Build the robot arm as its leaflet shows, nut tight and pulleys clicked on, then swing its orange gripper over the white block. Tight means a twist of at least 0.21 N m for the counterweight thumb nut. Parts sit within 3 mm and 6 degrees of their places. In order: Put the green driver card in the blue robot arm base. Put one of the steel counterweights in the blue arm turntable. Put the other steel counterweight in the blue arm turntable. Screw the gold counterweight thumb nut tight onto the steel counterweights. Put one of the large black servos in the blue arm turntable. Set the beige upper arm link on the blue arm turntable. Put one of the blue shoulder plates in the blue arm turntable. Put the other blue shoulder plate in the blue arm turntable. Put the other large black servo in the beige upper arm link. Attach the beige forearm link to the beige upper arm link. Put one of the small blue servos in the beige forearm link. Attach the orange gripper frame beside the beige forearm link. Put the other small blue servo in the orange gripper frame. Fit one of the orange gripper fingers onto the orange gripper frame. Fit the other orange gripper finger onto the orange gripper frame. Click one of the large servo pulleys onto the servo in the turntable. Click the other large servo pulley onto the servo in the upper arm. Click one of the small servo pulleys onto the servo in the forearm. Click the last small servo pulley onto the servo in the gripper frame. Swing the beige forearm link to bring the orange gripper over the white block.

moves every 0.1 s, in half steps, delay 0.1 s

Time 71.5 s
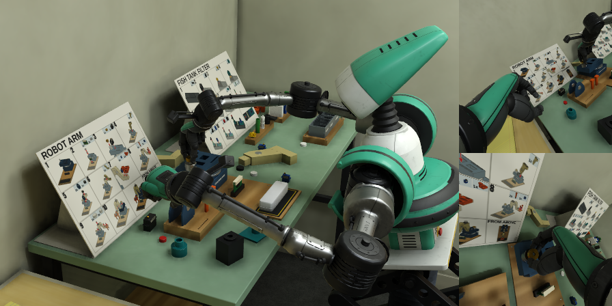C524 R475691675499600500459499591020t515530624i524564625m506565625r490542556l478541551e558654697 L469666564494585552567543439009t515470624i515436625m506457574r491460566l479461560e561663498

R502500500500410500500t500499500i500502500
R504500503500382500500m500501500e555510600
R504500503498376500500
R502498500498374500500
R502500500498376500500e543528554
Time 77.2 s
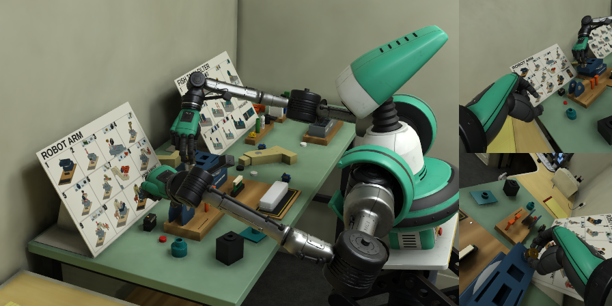C524 R475692676499600500478500402019t516531623i524565625m505564624r490541561l479539555e558660698 L469666564493585552567543439009t515470624i515436625m506457574r491460566l479461560e561663498

R502498500502546500500t501520493i498491497l501501498
R502498500500556500500t500514496i498494498m500495498r500501497l500500498
R502498500500562502500t501516496i498493498m500493498l500501498
R500498500500580502500t502514496m500494498r499501498
R502498500500600500500t502514496i499494498r499501499l500501499
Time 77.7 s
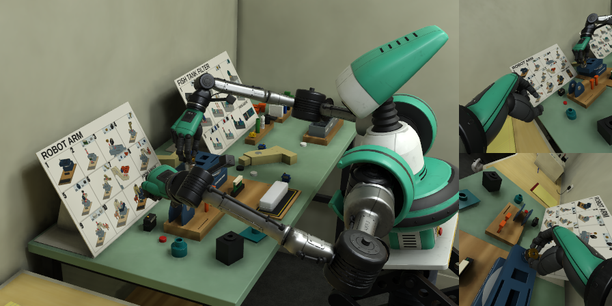C524 R475691676499600501447501415019t514530624i524565625m506564625r490542557l479541552e565663711 L469666564494585552567543439009t515470624i515436625m506457574r491460566l479461560e561663498

R502500498500610500500t502516495i498492498m500493497e539478544
R500500498500612500500t502519494i498490498m500491497
R500500498500616500500t503520493i498490497m500490496r500501500
R500500498500620500500
R498500498500622500500i498489496e466466455
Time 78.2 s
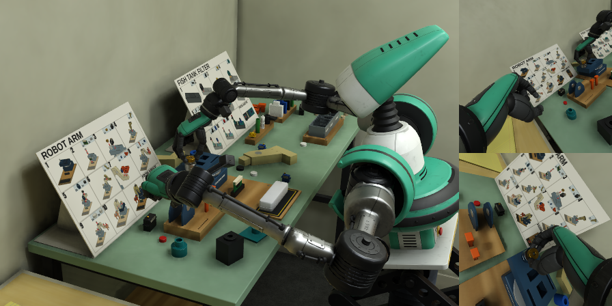C524 R475691676500600501401500490019t514531624i524565625m506565625r490543556l478542551e572659719 L469666564493585552567543439009t515470624i515436625m506457574r491460566l479461560e561662498

R498500498500624500500
R498498500502626500500
R498498500502624498500t503518494i498491497m500492497
R500498500502596498500t501508498i499496499m500496499e452492407
R500498500502556498500t500501500i500501500m500501500
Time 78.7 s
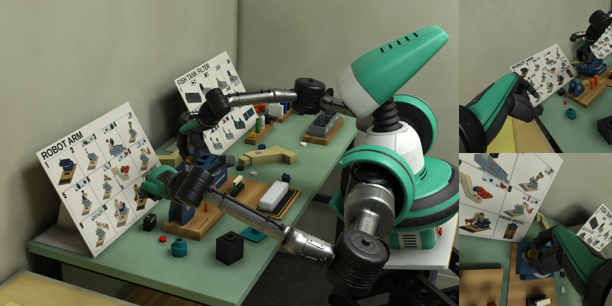C524 R475691675499600500442500581019t514530624i524564625m506564625r490543556l478542551e561654702 L469666564493585552567543439009t515470624i515436625m506457574r491460566l479461560e561663498

R502498500500492498500t501499500i500501500m500501500
R502498500500430498500t501499500i500502500m500501500e532498565
R502500502500390500500
R504500503500378500500
R504500503498376500500i500499500e555522582
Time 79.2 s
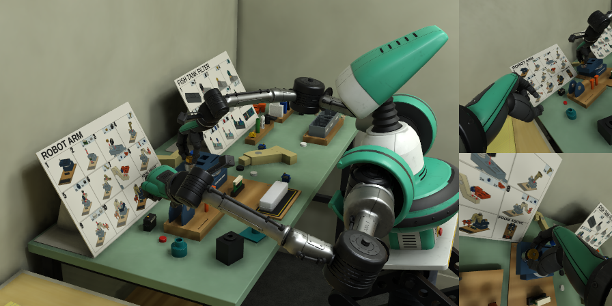C524 R474691675500600501428499570024t515528624i524567625m506566625r490543556l478542551e563653706 L469666564494585552567543439009t515470624i515436625m506457574r491460566l479461560e561663498

R502500502498376500500
R500498500498380500500
R500500500498384500500
R500498502498386502500m500499499
R500500502498388502500
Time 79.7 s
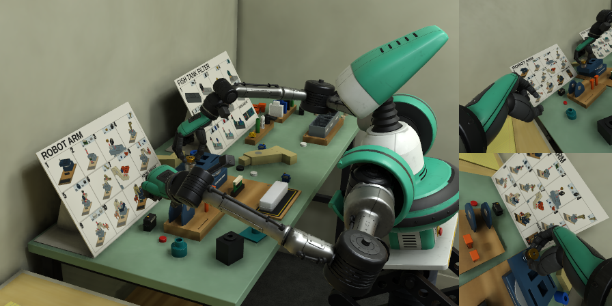C524 R475691676500600502403500474023t514528624i524566625m506566625r490543556l478542551e572660719 L469666564493585552567543439009t515470624i515436625m506457574r491460566l479461560e561663498

R500500502498392500500t501504500i500501500m501500500r500497510l501497509e460508452
R500498500498404500500m500501500
R498496500498416500500t501506499i499497500m500498500l500498507
R498500500500428500500t501514496i499492498m500494498r500500499l500501499
R500500498500448500500t502521493i499488497m500490497l501500497
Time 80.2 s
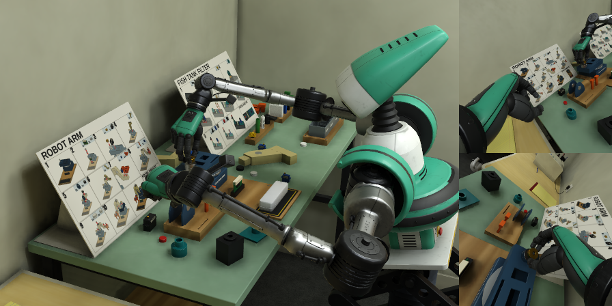C524 R475691676499600501457500410022t515530624i524567625m506567625r490540565l479539559e563662707 L469666564493585552567543439009t515470624i515436625m506457574r491460566l479461560e561663498

R502500498500474500500t501520493l501501497
R502498498502510500500t501522492i498488497m499491497r500500497l501501498
R502498500502538500500i498489497l500500498
R502500500500554500500m500492497r500500497l500500498
R502500498500558500500t504521493r500501497l500500498e541514568
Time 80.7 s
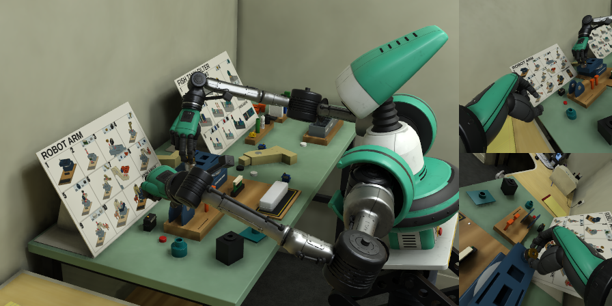C524 R475691676498600501468501405018t514531624i524565625m506564624r490540561l479540555e560661703 L469666564494585552567543439009t515470624i515436625m506457574r491460566l479461560e561663498

R500500498500574500500
R500500498500594500500r500501497l500501498
R502500498500608500500
R502500498500612500500
R501500496500614500500r500501499l500501499e507462505
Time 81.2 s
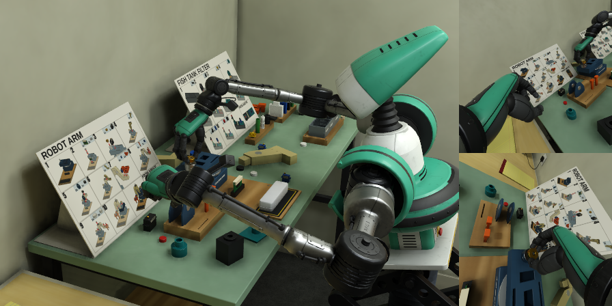C524 R475691676499600502415500448018t514531624i524565625m506564624r490541557l478540552e571662719 L469666564493585552567543439009t515470624i515436625m506457574r491460566l479461560e561663498

R501500496500618500500
R498500498500622500500t505522493l500501499
R498500498500624500500e450468435
R498500498502626498500
R498500498502626498500
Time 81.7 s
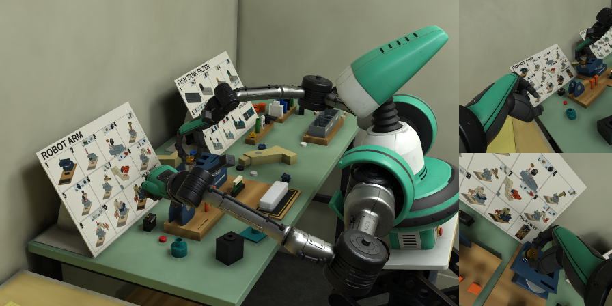C524 R475691675499600500410500544018t513531624i524565625m506564624r490542556l478542551e568654713 L469666564493585552567543439009t515470624i515436625m506457574r491460566l479461560e561663498

R498500498502604498500t506522492r499501499
R498500498502558498500
hold
hold
hold
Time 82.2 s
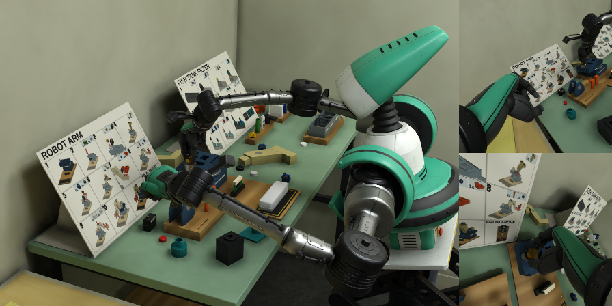C524 R475691675499600500458500591018t514531624i524565625m506564625r490543556l478542551e558653697 L469666564493585552567543439009t515470624i515436625m506457574r491460566l479461560e561663498

R500500500500508498500t505517494i499491497m499493497
Rt502507498i499497499m500497499
R500500502500466498500t500499500i500501500m500501500e516494532
R500500502500414500500t500499500i500501500
R502500502498384500500t500499500i500502500m500502500
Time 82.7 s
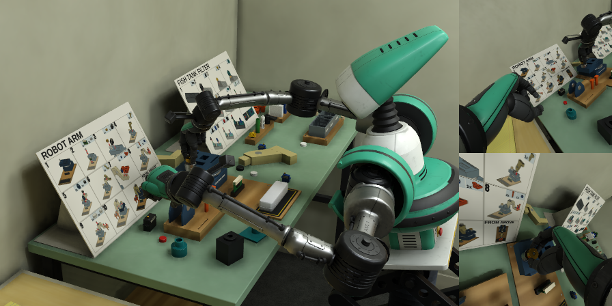C524 R475691675500600501455499589020t514530624i524566625m506565625r490543556l478542551e559652698 L469666564493585552567543439009t515470624i515436625m506457574r491460566l479461560e561663498

R502500500498378498500t500499500e558516591
R502498500500376498500m500501500
R502498502500376500500i500499500
R502500502498380502500
R500498502498384502500e510532514
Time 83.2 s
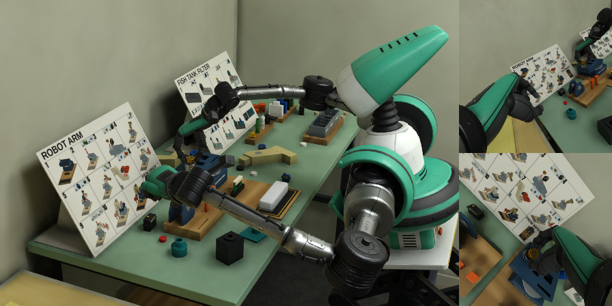C524 R475691675500600502400500508025t514528624i524568625m506567625r490543556l478542551e571656718 L469666564493585552567543439009t515470624i515436625m506457574r491460566l479461560e561663498

R497498504498386500500
R497496504498388500500t501500500m501500500r500499502l500499502
R498500500498396500500t501505500m500496500r501497510l501497509
R500500500498408502500
R500500500498418500500t500502500m500501500
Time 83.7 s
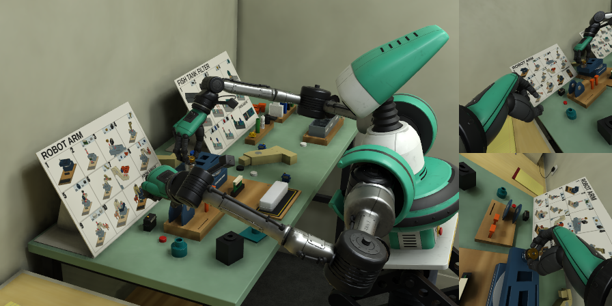C524 R475691676499600502436501423024t515528624i524567625m507567625r490541559l478540554e567663714 L469666564493585552567543439009t515470624i515436625m506457574r491460566l479461560e562662498

R500498500500432500500t499508497i499496499m500498499l500500501
R500498498500454500500t500516495i499492498m500493497r500501498l500500498
R500498500500484500500t501522492i499489497m499490496r500500497l501500497
R500498500500520500500
R500498500502546500500t501522492r500500497l501501497e536518574
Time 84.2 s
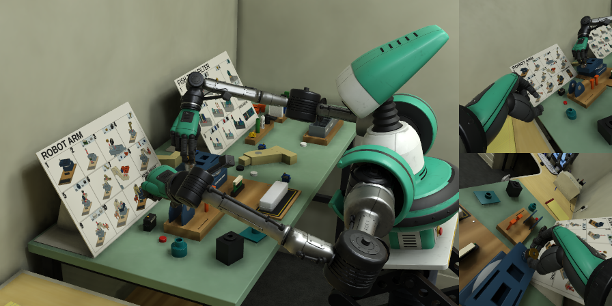C524 R475692676498600500480500402019t517530624i524565625m506565625r491540564l479539558e558659697 L469666564493585552567543439009t515470624i515436625m506457574r491460566l479461560e561662498

R500498498500556500500m500491497
R500498498500562500500t500519494i498492498m500492497r500500497l500500498
R500498498500582500500t500517495i498493498m500493498r499500497l500500498
R500498500500600500500t501516495i499494498l500500498
R500500500500610500500t501519494i499493498m500492497r500501497l500501498e539474544
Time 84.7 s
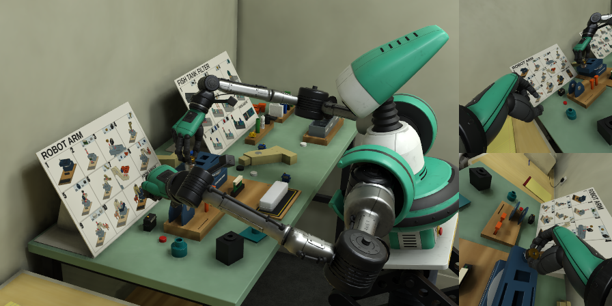C524 R475692676499600502435501424019t516530624i524564625m506565625r490540560l479539554e568663714 L469666564493585552567543439009t515470624i515436625m506457574r491460566l479461560e561662498

R500500500500612500500t502522492i499491497m500490496r500501498l500501498
R500500498500616500500
R498500498500620500500r500501499l500501499
R498500500500622500500e462464450
R498498500500624500500
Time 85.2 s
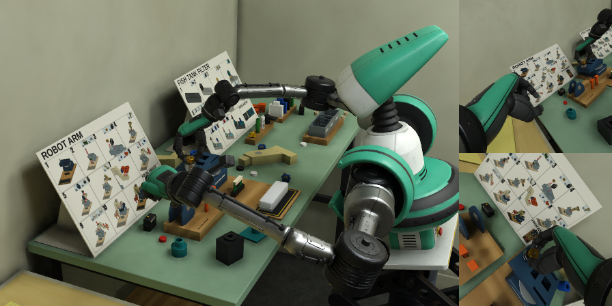C524 R475691675500600501401500510018t515531624i524564625m506565625r490541557l478541552e571655718 L469666564493585552567543439009t515470624i515436625m506457574r491460566l479461560e561663498

R498498500502624500500r499502499
R500500502502624500500t502519494i498492498m500491497r499501500e441488397
R500498500502596498500t501509498i499497499m500496499
R502498500500556498500t501500500i500501500m500501500r501499500
R502500502500492498500t500499500
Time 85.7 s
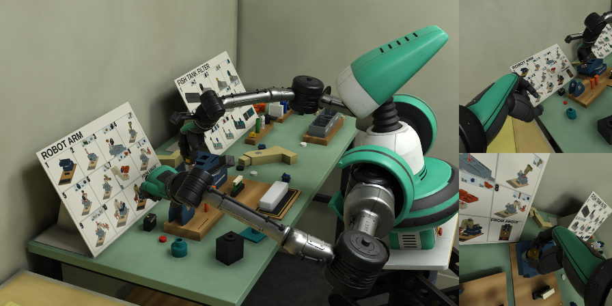C524 R474691675499600500455499589019t515530624i524564625m506565625r490542556l478541551e559651698 L469666564493585552567543439009t515470624i515436625m506457574r491460566l479461560e561663498

R504500503500430500500t500499500i500502500m500501500
R504500503500390500500i500501500m500501500e553502600
R504500503498376500500
R502500500498374500500t500501499m500499500
R502498500498376500500t500501499e548528563
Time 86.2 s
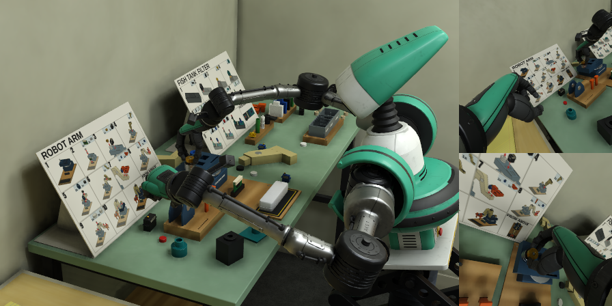C524 R475692675500600501415499553024t516528625i524567625m506567625r491542556l478541551e566652711 L469666564494585552567543439009t515470624i515436625m506457574r491460566l479461560e561663498

R502498500498380500500
R500498500498382502500
R500500500498384502500
R500500500498386502500i500498499
R498498500498392502500t499497501i500497501m500501500r499499510l501498508
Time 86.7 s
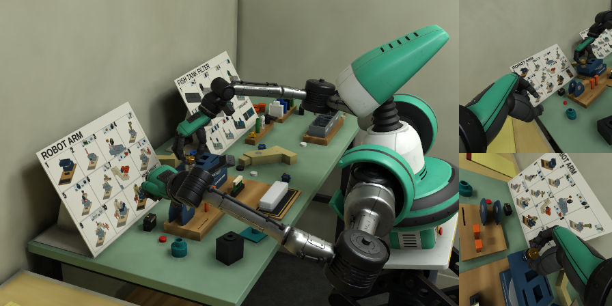C524 R475692676500600503410501456023t516529624i524567625m506567625r491542556l478541551e572660719 L469666564493585552567543439009t515470624i515436625m506457574r491460566l479461560e562662498

R498498500498406500500t499500500i499500500m500499499
R500498500498416500500t500509498i499496499m500495498r499499506l500499505
R500498500500428500500t502518495i499493498m500491497r500501498l500501499
R500500500500446502500t502521493i499491497m500490496r500500497
Rt501519494r500500497l501501498
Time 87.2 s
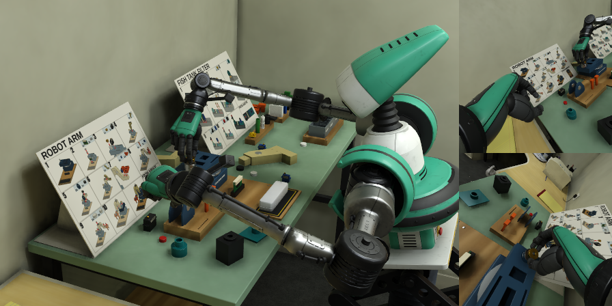C524 R475692676499600501469500405020t516530624i524565625m506565624r490540564l479540558e560661703 L469666564493585552567543439009t515470624i515436625m506457574r491460566l479461560e561662498

R500498500500510500500t500520494i499491498m499490497r500500497l501501498
R500498500502540498500t500520493l500500498e532514565
R502498500500554500500r500500497l500500498
R502500500500558500500m500490496r500501497l500500498
R500500500500574500500
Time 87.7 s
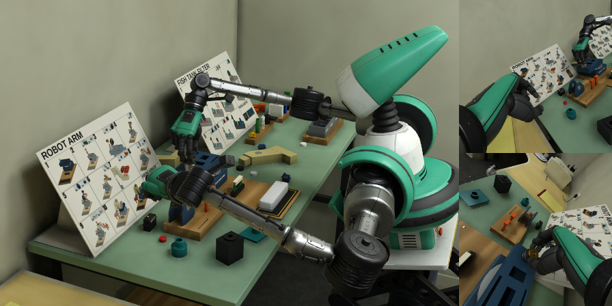C524 R475692676499600501459501409019t515530624i524564625m506565625r490541560l479541554e563661707 L469666564494585552567543439009t515470624i515436625m506457574r491460566l479461560e561663498

R500500500500596500500i498492497r500501498l500501498
R502500500500608502500e546476551
R502500498500612500500
R500500498500612500500r500501499l500500499
R500500498500616500500
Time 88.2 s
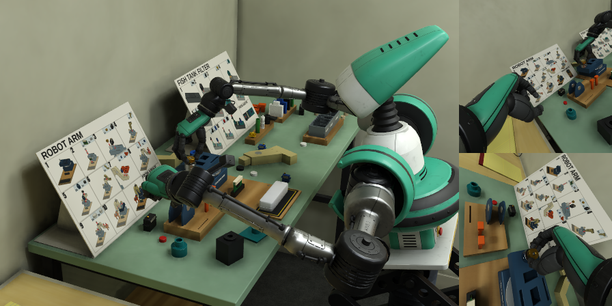C524 R475691676499600502406500465019t515531623i524564625m506565625r490542557l478542552e573658720 L469666564493585552567543439009t515470624i515436625m506457574r491460566l479461560e562662498

R500500500500618500500e471464462
R500500500500622500500
R500500500500624500500
R498500500500624498500e441484399
R500500500500606498500
